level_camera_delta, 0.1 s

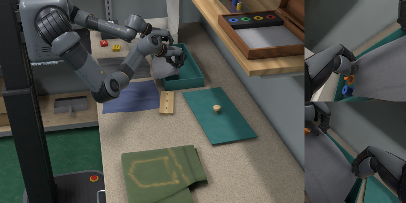R 91 909 1784, 23 95 19, 85 -29 44, 0, tips 17 43 121, 24 56 124, 6 53 122, -14 43 56. L 50 909 1969, 28 96 9, -92 29 -27, 0, tips 18 -46 120, 25 -59 125, 6 -56 123, -14 -42 56. Base. Camera 1805, -1 53 85, 100 3 0

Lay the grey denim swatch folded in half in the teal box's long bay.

R529529504502500498500t503522489i499486494m500491495r500500500 L529529503501501497500t502482491i499516494m500510495r500500500 B500500500
